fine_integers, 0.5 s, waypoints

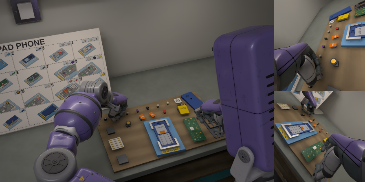R 422 -104 45, -1 0 -100, 96 28 0, 26, tips 16 19 107, 16 75 108, 6 44 75, -10 40 66. L 625 137 4, 0 0 -100, -59 81 0, 0, tips 17 -39 106, 19 -55 108, 7 -43 72, -10 -40 64. Base. Camera -103 397 761, 71 -32 -63, -41 -91 0
42155,-10432,4542,-18846,-25065,28,2592,1606,1858,10680,1625,7506,10754,635,4394,7463,-1002,4036,6630,62511,13652,385,-9785,29850,-46,0,1709,-3862,10600,1868,-5520,10778,661,-4337,7235,-992,-4020,6409,0,0,0

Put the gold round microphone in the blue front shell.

42163,-10425,4539,-18847,-25065,30,2570,1610,1849,10682,1611,7519,10758,636,4398,7471,-1001,4044,6631,62493,13670,689,-9781,29851,-22,0,1720,-3898,10571,1864,-5451,10777,654,-4334,7292,-994,-4021,6398,-12,-10,0
